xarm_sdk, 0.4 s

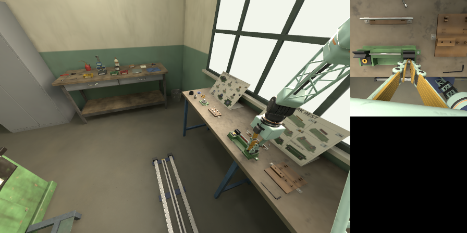R 707 44 78, 0 0 -100, -77 -64 0, 13. Base. Camera 55 252 728, 68 38 -63, 49 -87 0
arm.set_servo_cartesian([707.4, 44.2, 77.6, -179.8, 0.2, -50.3])
arm.set_gripper_position(60)
base.move(0.0, 0.0, 0.0)

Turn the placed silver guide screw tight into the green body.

arm.set_servo_cartesian([703.9, 37.2, 77.7, -180.1, 0.4, -12.6])
base.move(0.1, 0.0, 0.0)
